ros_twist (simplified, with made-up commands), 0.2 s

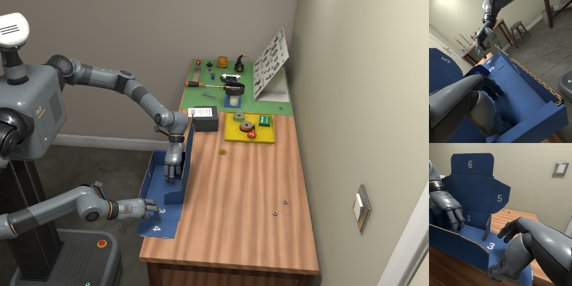R 473 -177 851, 20 55 -81, 97 1 25, 65, tips 17 6 124, 27 87 125, 6 88 125, -13 40 67. L 539 57 819, 2 -1 -100, 3 100 -1, 63, tips 16 -7 123, 27 -86 125, 6 -86 125, -13 -40 67. Base. Camera 749 -1128 1893, -3 80 -61, 100 5 3

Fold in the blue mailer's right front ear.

right_twist: {linear: {x: -0.074, y: 0.084, z: 0.010}, angular: {x: -0.07, y: -0.11, z: -0.06}}
right_gripper: {position: 0.065}
right_thumb: {thumb_x: 0.000, thumb_y: 0.000, thumb_z: 0.000}
right_index: {index_x: 0.000, index_y: 0.000, index_z: 0.000}
right_middle: {middle_x: 0.000, middle_y: 0.000, middle_z: 0.000}
right_ring: {ring_x: 0.000, ring_y: 0.000, ring_z: 0.000}
left_twist: {linear: {x: 0.000, y: 0.000, z: 0.000}, angular: {x: 0.00, y: 0.00, z: 0.00}}
left_gripper: {position: 0.048}
left_thumb: {thumb_x: 0.008, thumb_y: 0.000, thumb_z: 0.000}
left_index: {index_x: 0.000, index_y: 0.000, index_z: 0.000}
left_middle: {middle_x: 0.000, middle_y: 0.000, middle_z: 0.000}
left_ring: {ring_x: 0.000, ring_y: 0.000, ring_z: 0.000}
cmd_vel: {linear: {x: 0.000, y: 0.000}, angular: {z: 0.00}}
